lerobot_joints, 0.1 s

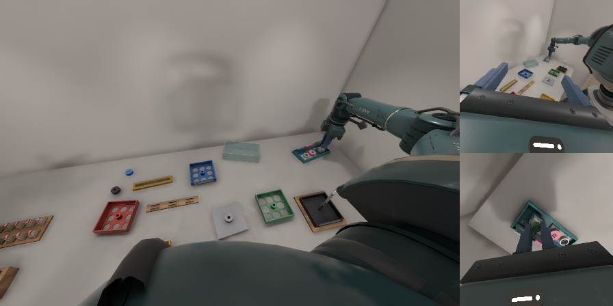R joints 61 72 -73 50 -90 76 106, 411 -654 52, 0 0 -100, -77 64 0, 17. L joints -9 42 47 115 -46 90 -53, 317 331 331, 32 -95 -7, -95 -32 -7, 110. Torso joints 384. Base. Head -25 45. Camera 103 -34 534, 64 -30 -71, -42 -91 0
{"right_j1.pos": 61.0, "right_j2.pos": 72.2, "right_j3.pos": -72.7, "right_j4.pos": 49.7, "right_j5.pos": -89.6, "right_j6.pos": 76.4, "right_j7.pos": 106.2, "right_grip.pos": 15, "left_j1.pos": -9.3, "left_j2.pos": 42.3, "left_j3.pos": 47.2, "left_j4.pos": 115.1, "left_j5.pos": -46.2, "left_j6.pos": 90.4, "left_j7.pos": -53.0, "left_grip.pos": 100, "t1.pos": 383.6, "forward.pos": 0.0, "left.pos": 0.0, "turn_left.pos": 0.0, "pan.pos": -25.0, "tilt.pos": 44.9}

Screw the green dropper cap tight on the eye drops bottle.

{"right_j1.pos": 61.7, "right_j2.pos": 72.3, "right_j3.pos": -74.3, "right_j4.pos": 49.4, "right_j5.pos": -88.3, "right_j6.pos": 75.7, "right_j7.pos": 128.2, "right_grip.pos": 9, "left_j1.pos": -9.2, "left_j2.pos": 42.3, "left_j3.pos": 47.2, "left_j4.pos": 115.1, "left_j5.pos": -46.3, "left_j6.pos": 90.4, "left_j7.pos": -53.0, "left_grip.pos": 100, "t1.pos": 383.6, "forward.pos": 0.0, "left.pos": 0.0, "turn_left.pos": 0.0, "pan.pos": -25.0, "tilt.pos": 44.9}
